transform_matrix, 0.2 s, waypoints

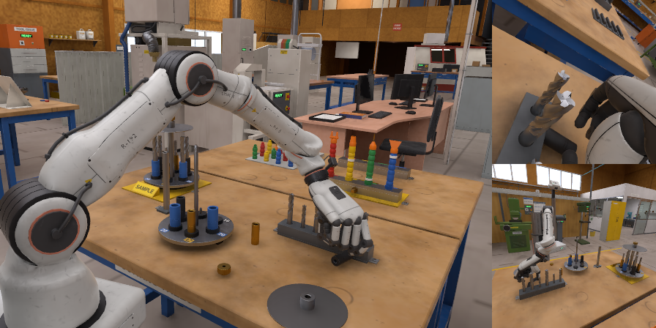R 564 -454 37, 0 -1 -100, -52 -85 1, 23, tips 24 35 155, 24 98 156, 9 62 106, -14 57 94, -30 56 85. Base. Camera -402 -498 539, 91 30 -28, 32 -95 3
matrix: 0.851 -0.525 0.000 0.564 -0.525 -0.851 -0.010 -0.454 0.005 0.008 -1.000 0.037; gripper: 0.023; thumb: 0.024 0.035 0.155; index: 0.024 0.098 0.156; middle: 0.009 0.062 0.106; ring: -0.014 0.057 0.094; little: -0.030 0.056 0.085
base: 0.000 0.000 0.000

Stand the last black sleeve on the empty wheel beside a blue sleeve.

matrix: 0.851 -0.524 0.000 0.564 -0.524 -0.851 -0.010 -0.454 0.005 0.008 -1.000 0.036; thumb: 0.023 0.036 0.155; index: 0.023 0.098 0.156; little: -0.030 0.056 0.084
